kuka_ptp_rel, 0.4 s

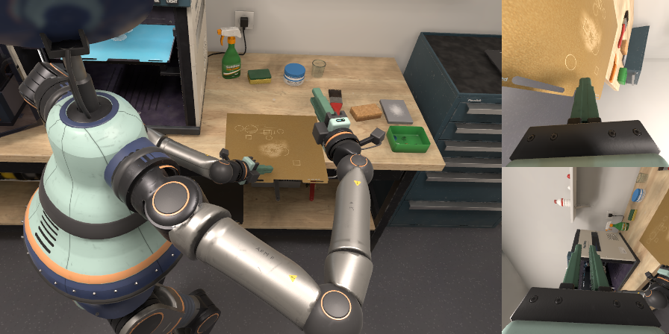R joints 106 87 -105 118 1 25 1, 467 -205 957, 55 83 0, 0 1 -100, 14. L joints 33 3 -75 78 -24 -65 -11, 518 -55 548, 85 -9 -52, 52 -6 85, 0. Torso joints 367. Camera -155 -569 1488, 50 44 -74, 70 -71 5

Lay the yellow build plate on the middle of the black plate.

R: PTP_REL {A1 -0.05, A2 -0.06, A3 0.00, A4 -0.05, A5 0.06, A6 0.00, A7 -0.07}
L: PTP_REL {A1 -7.32, A2 4.53, A3 -7.79, A4 3.02, A5 -24.10, A6 0.94, A7 14.89}
L: GRIP(0.1)
